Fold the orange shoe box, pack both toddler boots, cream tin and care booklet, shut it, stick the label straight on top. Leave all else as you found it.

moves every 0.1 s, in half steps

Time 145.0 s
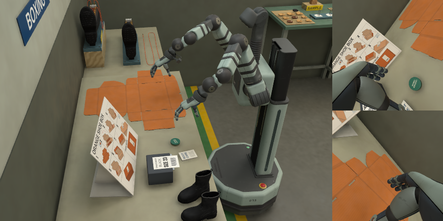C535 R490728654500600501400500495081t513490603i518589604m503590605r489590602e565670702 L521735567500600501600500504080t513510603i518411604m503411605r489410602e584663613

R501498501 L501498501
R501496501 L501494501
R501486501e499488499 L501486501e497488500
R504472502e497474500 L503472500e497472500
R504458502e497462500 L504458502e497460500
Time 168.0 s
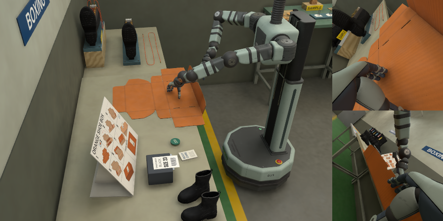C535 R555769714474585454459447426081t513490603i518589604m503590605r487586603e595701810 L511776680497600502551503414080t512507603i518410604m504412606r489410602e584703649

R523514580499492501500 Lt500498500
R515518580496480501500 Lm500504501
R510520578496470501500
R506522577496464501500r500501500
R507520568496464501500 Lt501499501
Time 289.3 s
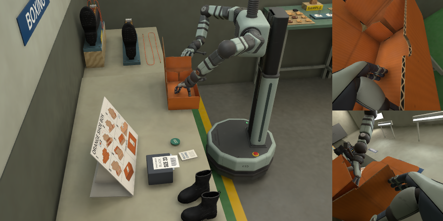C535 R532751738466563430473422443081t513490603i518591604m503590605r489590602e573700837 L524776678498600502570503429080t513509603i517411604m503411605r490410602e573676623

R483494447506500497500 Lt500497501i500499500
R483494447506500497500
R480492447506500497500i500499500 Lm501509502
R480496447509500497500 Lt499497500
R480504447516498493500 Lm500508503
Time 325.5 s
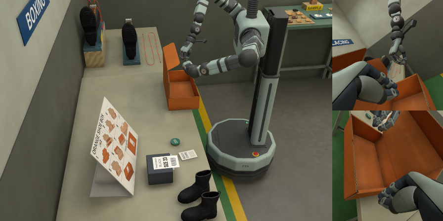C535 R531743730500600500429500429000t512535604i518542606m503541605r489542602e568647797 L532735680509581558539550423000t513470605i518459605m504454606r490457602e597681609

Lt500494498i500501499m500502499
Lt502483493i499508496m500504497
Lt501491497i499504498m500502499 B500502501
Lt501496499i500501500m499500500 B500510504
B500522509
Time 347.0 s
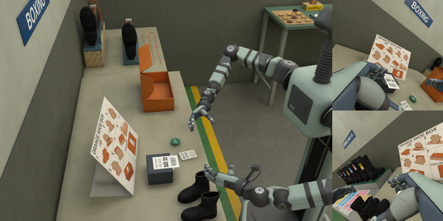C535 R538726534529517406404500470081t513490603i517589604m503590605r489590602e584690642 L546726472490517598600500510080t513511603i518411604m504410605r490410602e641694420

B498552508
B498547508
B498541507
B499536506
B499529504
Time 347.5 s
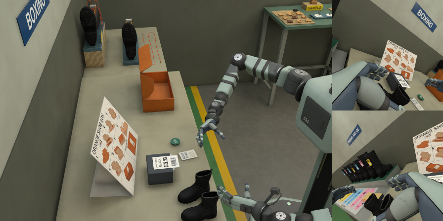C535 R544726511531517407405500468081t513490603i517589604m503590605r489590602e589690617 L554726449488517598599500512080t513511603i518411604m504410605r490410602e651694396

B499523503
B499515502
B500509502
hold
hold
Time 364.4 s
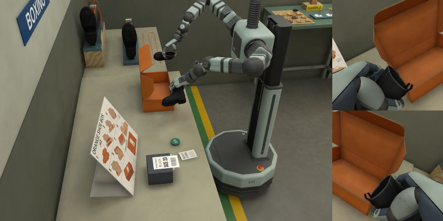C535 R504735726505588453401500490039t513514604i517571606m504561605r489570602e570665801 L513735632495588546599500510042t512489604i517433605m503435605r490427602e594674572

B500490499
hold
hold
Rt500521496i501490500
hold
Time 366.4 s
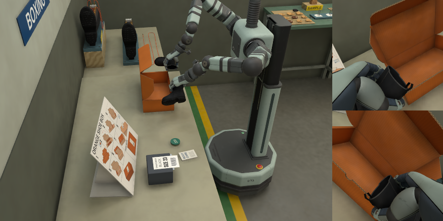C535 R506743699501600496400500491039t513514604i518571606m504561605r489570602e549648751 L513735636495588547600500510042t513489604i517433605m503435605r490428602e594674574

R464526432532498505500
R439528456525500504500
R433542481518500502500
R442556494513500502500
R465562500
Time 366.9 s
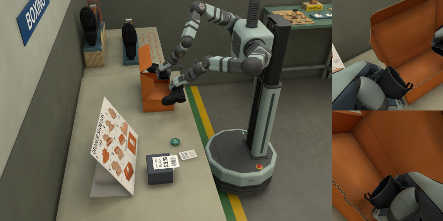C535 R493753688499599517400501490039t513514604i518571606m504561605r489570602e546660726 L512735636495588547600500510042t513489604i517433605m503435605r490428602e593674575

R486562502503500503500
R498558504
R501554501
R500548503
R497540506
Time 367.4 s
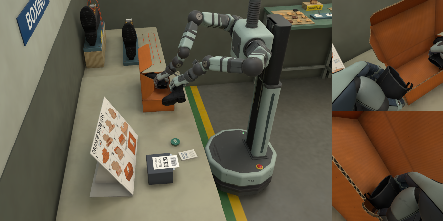C535 R490768688498598518400500490039t513514604i518571606m504561605r489570602e542672722 L513735636495588547600500510042t513489604i517433605m503435605r490428602e594674574

R497532506
R497524506
R500514503 Lt499479497r499504500
hold
hold
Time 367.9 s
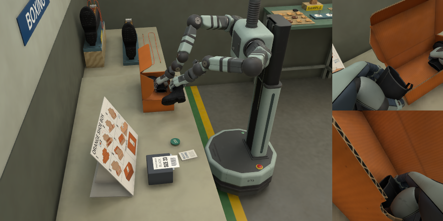C535 R489775688498598517400500490039t513514604i518571606m504561605r489570602e541676722 L513735636495588547600500510042t512489604i517433605m503435605r489427602e594674574

hold
hold
hold
R501496504
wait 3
R501498501500500500500t500511499i500495500m500498499r500497500
Rt500499500i500499500m500499500r500499500
Ri500501500m500501500r500501500
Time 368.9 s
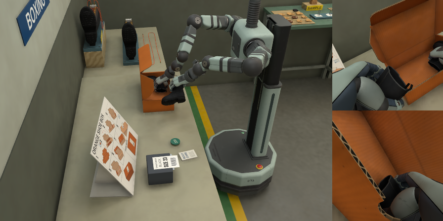C535 R489774689498598517400500490040t513513604i518571605m504561605r490570602e541676722 L513735636495588547600500510042t512489604i517433605m503435605r489427602e594674574

hold
Rt500501500i500501500m500502500r500502500
Rt500501500i500501500m500502500 Lt502479497
Rt500498500i500505500m500506500r500505500
Rt500493500i500509500m500512500r500509500
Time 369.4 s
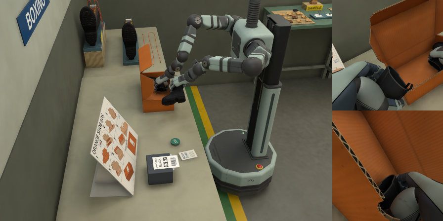C535 R489774689498598518400500490050t513508604i518577605m504565605r490574602e541676722 L513735636495588547600500510042t512489604i517433605m503435605r489427602e594674574

Rt499488500i500512499m500516500r500513499
Rt499484500i500514498m500516500r500511499
Rt500490500i500507499m500511500r500508500
Rt500496500i500501500r500502501
Rt500501500i500496501r500499501
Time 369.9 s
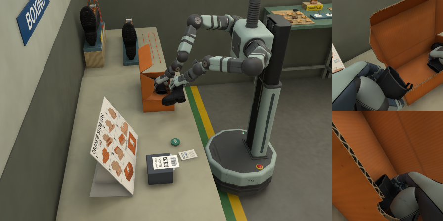C535 R489774689498598518400500490080t512494604i518589604m504584605r490587602e541676722 L513735636495588547600500510042t512489604i517433605m503435605r489427602e594674574

R503498503i500496501r500497500
Ri500497501
Ri500497501
Rr500499500
hold
hold
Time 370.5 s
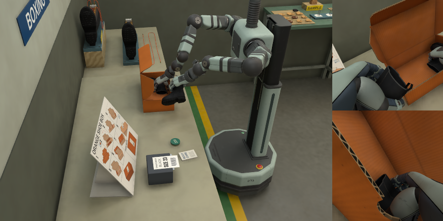C535 R489774689498598518400500490077t512495604i518584606m504584605r490584602e541676722 L513735636495588547600500510042t512489604i517433605m503435605r489427602e594674574

R501482499
R499464496
R497442494
R499426493
R500412494
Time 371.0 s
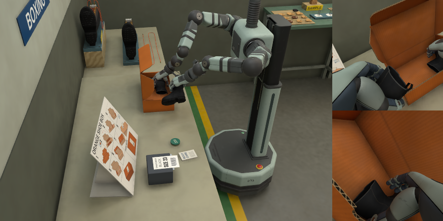C535 R489764687498598518400500490077t512495604i518584606m504584605r490584602e543669722 L513735636495588547600500510042t512489604i517433605m503435605r489427602e594674574

R501406501499498499500e515444522
R506414524497490500500e511440553
R511428550494480500500 L501498510497500500500
R516452575492472500500 L497506538483500500500
R519472590490468501500 L494514569469500496500
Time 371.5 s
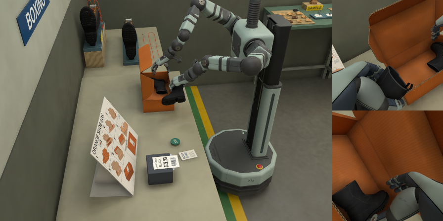C535 R490745693496599515402499481077t512495604i518584606m504584605r490584602e547653739 L512735636495589546599500510042t512489604i517433605m503435605r489427602e590671577

R521484598489468500500 L490518589461500496500
R521484598489468500500 L489520590461500496500
R523484594489466500500 L492520587462500497500
R524484593492466500500 L492520585462500497500
R524484593492466500500 L482522580461500496500e419484656
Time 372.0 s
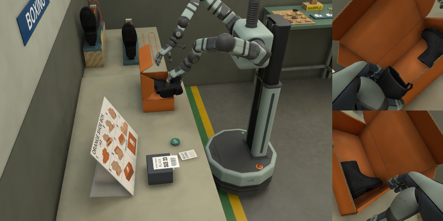C535 R495740720494600503413496450077t512495604i518584606m504584605r490584602e555649774 L510742659499599511600500510042t513489604i517433605m503435605r489427602e564657607

R523484594490466501500e556532620 L471524574461500496500
R520484594490464501500e561538608 L450526552468500498500
R519486587492466500500 L431528526475500499500
R511490553496480501500 L432542504483500500500t500479497r501504499
R507496516500492500500 L445556494489500500500
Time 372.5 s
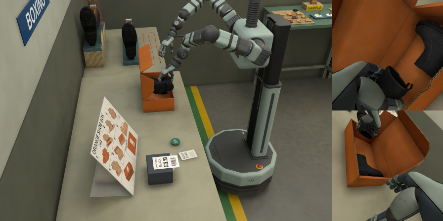C535 R499737742493600493430491429077t512495604i518584606m504584605r490584602e570657799 L496750670502599484599500510042t513489604i517433605m503435605r489427602e552663636

R503498497 L468564489
L487562493
L499558499
L503552500
L501546499
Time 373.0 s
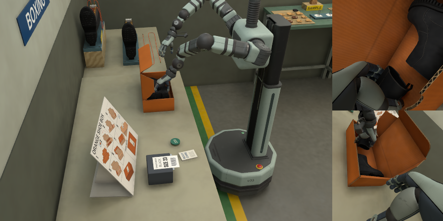C535 R499737742494600494431491428077t512495604i518584606m504584605r490584602e570656799 L491766669502598482599500510042t512489604i517433605m503435605r490427602e548674641

L499538496
L497532494
L497524494
L500514497
hold
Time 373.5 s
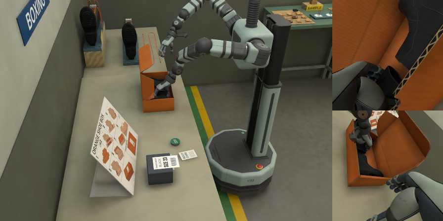C535 R499737742494600494431492428077t512495604i518584606m504584605r490584602e570656799 L490775669502598483599500510042t512489604i517433605m503435605r490427602e547680642

hold
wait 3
R502498496 L502498496
hold
hold
R503498497
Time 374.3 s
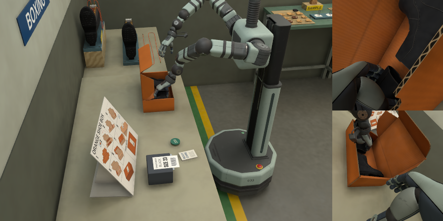C535 R499737741494600494431492428077t512495604i518584606m504584605r490584602e569656798 L490775668502598482599500510042t512489604i517433605m503435605r490427602e547680642

Lt502479497r499505500
Lt501484498i500509499m500504499r499504500
Lt500495500i500503500m500501500r500501500
Lt499500500i500500501m500499500r501500500
Lt500501500i500499500r501499500
Lm500499500r500499500
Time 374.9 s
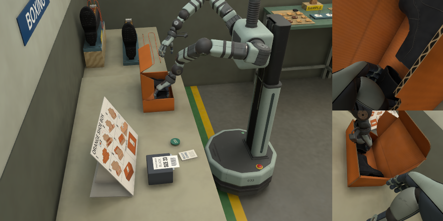C535 R499737741494600494431492428077t512495604i518584606m504584605r490584602e569656798 L490775668502598482599500510047t512492604i517430605m503434605r490426602e547680642

Lt500499500m500499500r500499500
Lt500501500i500499500m500497500r500497500
Lt500505500i500495500m500490499r500493500
Lt500509500i501490500m500485499r500491499
Lt501514500i501489500m500486500r500492500
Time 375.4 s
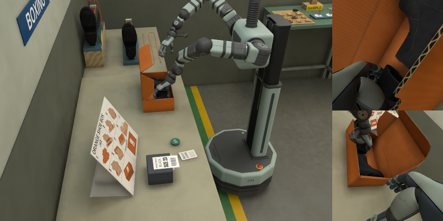C535 R499737741494600494431492428077t512495604i518584606m504584605r490584602e569656798 L490775668502598482599500510060t512497604i517425605m503425605r490419602e547680642

Lt501511500r500492500
Lt501504500i500495500r500496501
Lt500499500r500499500
Lr500502500
Li500501500r500503500
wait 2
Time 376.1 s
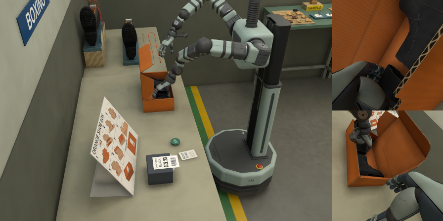C535 R499737741494600494431492428077t512495604i518584606m504584605r490584602e569656798 L490775668502598482599500510076t513506604i518417605m503416605r490415602e547680642

R502502468504506502500t500501501m500499500r500499500 L500482500t500499500m500501500r500502500
R500504436508512503500 L497462503
R500506418511514503500t500501500 L496436504
R498506416511514503500 L497416503e510456490
R498508419510514505500 L500400503503502500500e515444483
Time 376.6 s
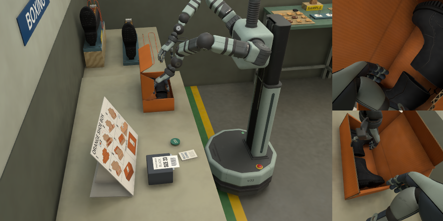C535 R498739725492600503424495435075t512496605i518584606m504583605r490583602e561651785 L489760669502598482599500510075t513504604i518417605m503417605r490417602e549673641

R499506426510514505500 L504400496504504502500e522438474
R501504452 L522416468508510506500e529438434
R502500482501504501500 L540438437512516510500e540448388
L549458418518522513500e554466353
L553474414518526513500e567490346
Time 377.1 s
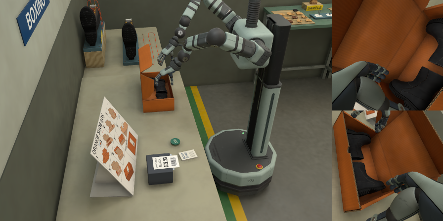C535 R498740717490599506420496440075t512496604i518584606m504583605r490583602e556648774 L496743657492599493600508497075t513504604i518417605m503417605r490417602e558658619

L545486428514530509500
R501498499 L533492450510534505500
L519494471504538502500
L510496485501538499500
L503496494499538499500
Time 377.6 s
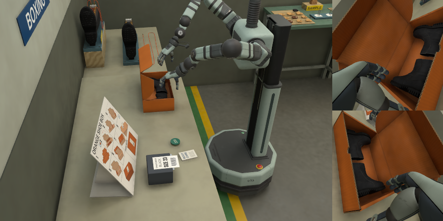C535 R498740717490599506420496440075t512496604i518584606m504583605r490583602e556648774 L502741647489599502594512467075t513504604i518417605m503417605r490417602e573661594

L501498499499538499500
L503498500497538497500
L503498500497536497500
L500498500499524499500
hold
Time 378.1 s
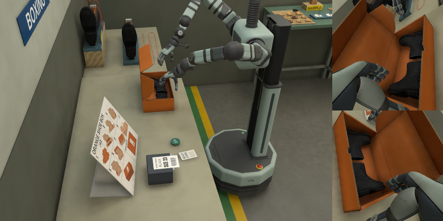C535 R498740717490599506420496440075t512496604i518584606m504583605r490583602e556648774 L502741647491600503581509442075t513504604i518417605m503417605r490417602e575662591

hold
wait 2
L504500502
R503498503 L504500504
R501498504
hold
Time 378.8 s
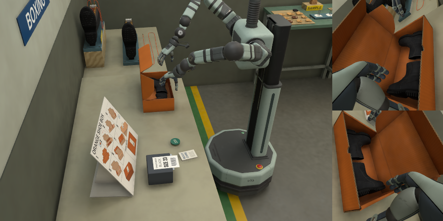C535 R498740717490599506420496440075t512496604i518584606m504583605r490583602e556648774 L502741647491600504581509442075t513504604i518417605m503417605r490417602e574663591

R501500501
hold
hold
B500506503
B500516508
B501528513
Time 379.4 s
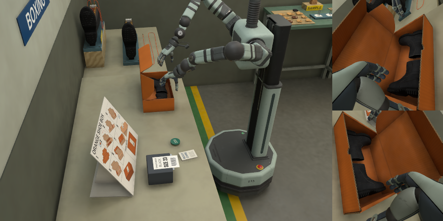C535 R498740715490599506421496439075t512496604i518584606m504583605r490583602e555649771 L503741645491600503582509443075t513504604i518417605m503417605r490417602e576663588

B501538519
B501547524
B500555528
B500561530
B500565532
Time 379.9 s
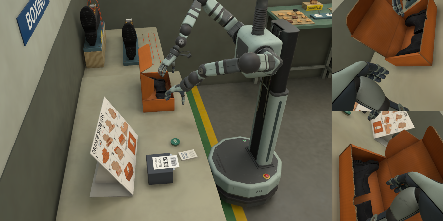C535 R500740677490599505427496432075t512496604i518584606m504583605r490583602e552648739 L510741608491600502586509451075t513504604i518417605m503417605r490417602e588663558

B501566533
B501566533
B500563531
B500558529
B500552526
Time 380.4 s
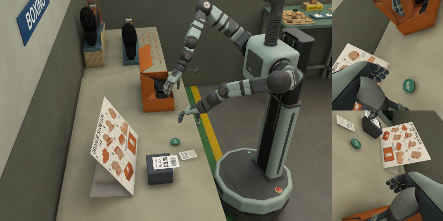C535 R507740628489599504435496424075t512496604i518584606m504583605r490583602e552648696 L526741560491600502591509461075t513504604i518417605m503417605r490417602e609663521

B500544522
B500534517
B501522511
B501511506
hold
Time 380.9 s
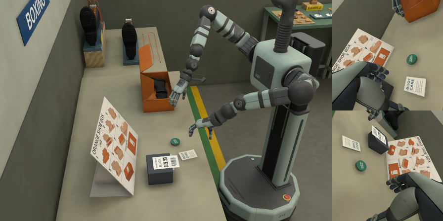C535 R513740605489599504439496421075t512496604i518584606m504583605r490583602e553649676 L535741539490600501593510466075t513504604i518417605m503417605r490417602e619662504

hold
hold
hold
hold
hold
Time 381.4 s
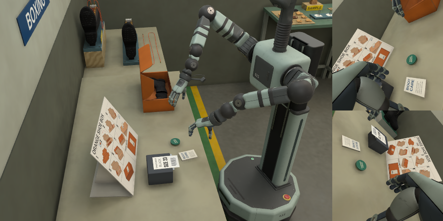C535 R513740606489599503439496421075t512496604i518584606m504583605r490583602e553648676 L535741540490600501594509466075t513504604i518417605m503417605r490417602e620663504

hold
hold
R497506465504506502500 L496502504499514499500
R491514423507512504500 L489506505499528499500
R490520399510514507500 L484510504497536497500
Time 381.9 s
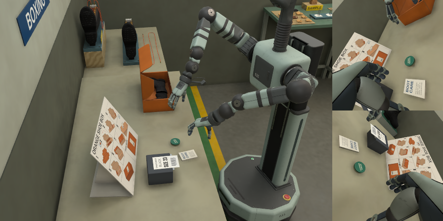C535 R512741599488599506436497423075t512496604i518584606m504583605r490583602e552649666 L534742541491600501590508457075t513504604i518417605m503417605r490417602e618663505

R489520398510514507500 L484510504499536496500
R490518402510514507500 L486506508499536496500
R493520408508514506500 L486506511499536499500
R493532413508512506500 L486506511499536499500
R492546425507512504500 L486510511497536497500
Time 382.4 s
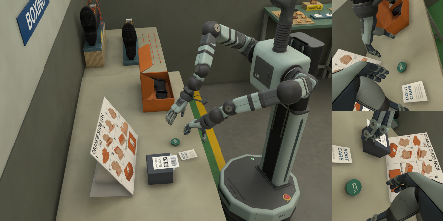C535 R509748573484597517427500431075t512496604i518584606m504583605r490583602e554657634 L530744542495600502571505430075t513504604i518417605m503417605r490417602e610665509

R493568452504508504500 L484510509497536497500
R498580480503504503500 L484510509497534497500
R500556500 L483510511497534497500
R501520504 L484514512497536497500
L487524510497536497500
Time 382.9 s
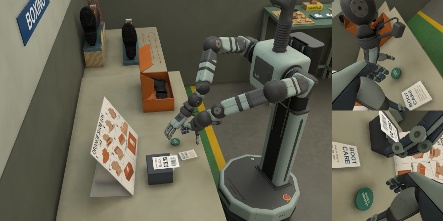C535 R508762566483597520425500434075t512496604i518584606m504583605r490583602e555669623 L525748544498600501545502411075t513504604i518417605m503417605r490417602e600669516

L488534508497534497500
L490558507497524497500
L494574505499514499500
L500556503
hold
